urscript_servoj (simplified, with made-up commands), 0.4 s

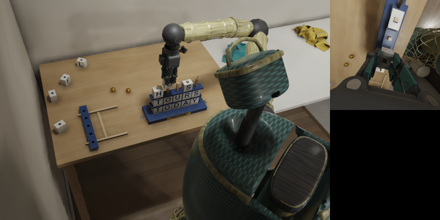R joints 106 65 98 132 -70 -102 -168, 505 -253 238, 0 0 -100, -85 53 0, 31. Torso joints 588. Base. Camera -58 623 1178, 36 -56 -75, -80 -60 6
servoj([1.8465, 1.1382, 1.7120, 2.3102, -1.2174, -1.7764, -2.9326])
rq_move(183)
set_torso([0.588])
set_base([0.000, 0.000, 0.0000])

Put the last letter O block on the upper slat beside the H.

servoj([1.8295, 1.1460, 1.6935, 2.3233, -1.2458, -1.7543, -2.9350])
rq_move(206)
